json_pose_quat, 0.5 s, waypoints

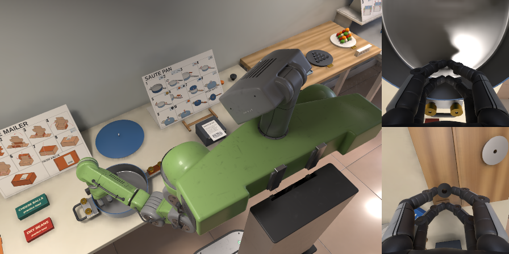R 515 -460 880, 0 0 -100, -99 16 0, 20, tips 18 -19 146, 18 17 146, -18 6 146, -18 -5 146. L 450 446 855, 0 0 -100, -100 -9 0, 0, tips 19 9 146, 18 -4 146, -18 -6 145, -18 7 146. Base. Camera -262 354 2041, 57 -28 -77, -48 -88 -3
{"right": {"position": [0.515, -0.460, 0.880], "rotation": [0.001, 0.649, -0.761, 0.001], "gripper": 0.020, "thumb": [0.018, -0.019, 0.146], "index": [0.018, 0.017, 0.146], "middle": [-0.018, 0.006, 0.146], "ring": [-0.018, -0.005, 0.146]}, "left": {"position": [0.450, 0.446, 0.855], "rotation": [0.002, -0.738, 0.675, 0.000], "gripper": 0.000, "thumb": [0.019, 0.009, 0.146], "index": [0.018, -0.004, 0.146], "middle": [-0.018, -0.006, 0.145], "ring": [-0.018, 0.007, 0.146]}, "base": [0.000, 0.000, 0.000]}

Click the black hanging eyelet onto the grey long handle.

{"right": {"position": [0.513, -0.460, 0.881], "rotation": [0.001, 0.649, -0.761, 0.000], "gripper": 0.006, "thumb": [0.018, -0.006, 0.141], "index": [0.018, -0.002, 0.138], "middle": [-0.018, -0.012, 0.136], "ring": [-0.018, 0.012, 0.137]}, "left": {"rotation": [0.001, -0.738, 0.675, -0.001], "thumb": [0.019, 0.007, 0.144], "index": [0.018, 0.000, 0.145], "middle": [-0.018, -0.003, 0.144], "ring": [-0.018, 0.004, 0.145]}}
